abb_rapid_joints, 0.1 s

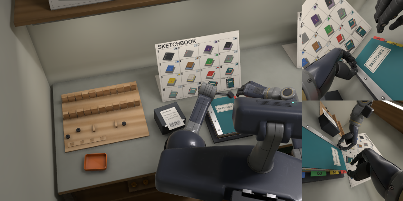R joints 2 49 -19 42 78 -61 -98, 658 27 97, 38 41 -83, 4 89 46, 9, tips 15 30 124, 15 64 126, 6 44 74, -10 40 66, -21 39 60. L joints 9 35 -20 74 2 -71 15, 626 176 60, 0 1 -100, -100 -6 0, 13, tips 16 -33 124, 24 -61 125, 6 -61 124, -10 -41 60, -21 -40 54. Torso joints 602. Base. Camera -494 141 1422, 61 18 -77, 23 -97 -4
T_ROB_R: MoveAbsJ [1.7,48.6,-19.0,42.0,78.3,-60.6,-98.2], vmax, fine, tool0;
T_ROB_R: g_MoveTo 9.1;
T_ROB_R: Set_thumb [14.9,29.6,124.2];
T_ROB_R: Set_index [15.2,63.6,125.5];
T_ROB_R: Set_middle [6.4,43.8,74.1];
T_ROB_R: Set_ring [-9.6,40.0,66.2];
T_ROB_R: Set_little [-21.3,39.3,59.6];
T_ROB_L: MoveAbsJ [9.0,34.9,-20.3,73.5,2.1,-70.8,14.8], vmax, fine, tool0;
T_ROB_L: g_MoveTo 12.5;
T_ROB_L: Set_thumb [16.4,-33.1,123.6];
T_ROB_L: Set_index [23.6,-60.5,124.9];
T_ROB_L: Set_middle [6.3,-60.8,124.4];
T_ROB_L: Set_ring [-10.0,-40.5,59.7];
T_ROB_L: Set_little [-21.3,-39.7,54.1];
Set_torso [601.5];
Set_base [0.0,0.0,0.0];

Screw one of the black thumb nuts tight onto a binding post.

T_ROB_R: MoveAbsJ [1.7,48.7,-19.0,41.9,78.3,-60.6,-98.3], vmax, fine, tool0;
T_ROB_R: Set_thumb [14.9,29.9,124.2];
T_ROB_R: Set_index [15.5,63.7,125.7];
T_ROB_R: Set_middle [6.4,43.7,74.1];
T_ROB_R: Set_ring [-9.6,40.0,65.8];
T_ROB_R: Set_little [-21.1,39.3,59.7];
T_ROB_L: MoveAbsJ [15.6,37.6,-20.7,69.2,24.6,-69.3,-19.3], vmax, fine, tool0;
T_ROB_L: g_MoveTo 0.0;
T_ROB_L: Set_thumb [15.5,-43.0,120.6];
T_ROB_L: Set_index [23.0,-56.4,123.8];
T_ROB_L: Set_middle [6.1,-56.3,122.6];
T_ROB_L: Set_ring [-10.0,-41.5,57.5];
T_ROB_L: Set_little [-20.8,-39.7,53.2];
Set_base [-0.1,0.1,0.0];
